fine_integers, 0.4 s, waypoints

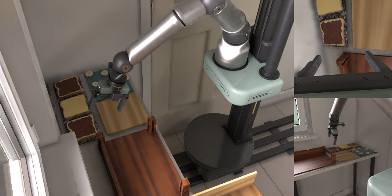R 674 118 147, 38 -2 -92, -92 0 -38, 110. Base. Camera 840 1005 1118, -25 -65 -72, -93 36 -1
67438,11762,14680,-20115,20112,-4196,11000,0,0,0

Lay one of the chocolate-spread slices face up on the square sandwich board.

69619,8607,12648,-20117,20155,-3863,11000,-1,-2,1
